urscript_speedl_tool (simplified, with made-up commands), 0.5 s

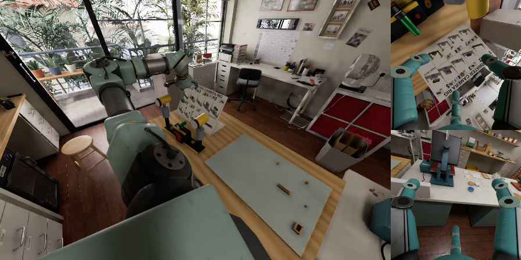R 446 391 -482, 83 29 47, 41 25 -88, 142, tips 0 -82 147, 71 41 147, -71 41 147. L -58 337 733, 3 81 59, -76 -36 54, 109, tips 0 63 147, 54 -31 147, -54 -31 147. Base. Head 66 41. Camera 671, 0 66 75, 100 0 0

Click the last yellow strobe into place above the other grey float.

right: speedl(in_tool([0.000, 0.000, 0.000, 0.00, 0.00, 0.00]), a=5)
right: rq_move(0)
right: set_thumb([0.000, 0.000, 0.000])
right: set_index([0.000, 0.000, 0.000])
right: set_middle([0.000, 0.000, 0.000])
left: speedl(in_tool([-0.004, 0.013, 0.005, -0.09, -0.07, 0.00]), a=5)
left: rq_move(59)
left: set_thumb([0.000, 0.000, 0.000])
left: set_index([0.000, 0.000, 0.000])
left: set_middle([0.000, 0.000, 0.000])
set_base([0.000, 0.000, 0.000])
set_head([0.00, 0.00])
